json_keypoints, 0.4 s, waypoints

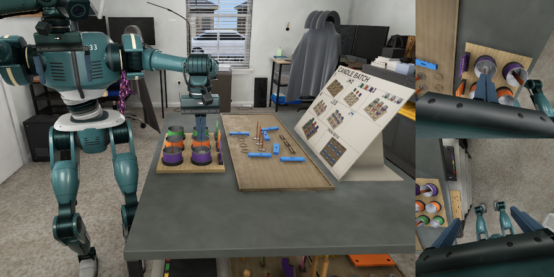R 416 1 275, 0 0 -100, 0 -100 0, 110. L 527 361 102, 0 2 -100, -28 -96 -2, 0. Base. Camera 1312 128 430, -88 28 -38, 31 95 0
{"right": {"points": [416.4, 1.4, 395.1, 416.4, 66.5, 275.1, 416.4, -63.5, 275.1]}, "left": {"points": [526.1, 358.5, 222.2, 523.8, 351.3, 102.0, 529.4, 370.8, 102.4]}, "base": [0.0, 0.0, 0.000]}

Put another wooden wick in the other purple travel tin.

{"right": {"points": [416.4, 1.0, 395.1, 416.4, 66.1, 275.1, 416.3, -63.9, 275.1]}, "left": {"points": [525.5, 358.7, 210.2, 523.7, 351.3, 90.0, 529.3, 370.8, 90.4]}, "base": [0.1, 0.0, 0.000]}
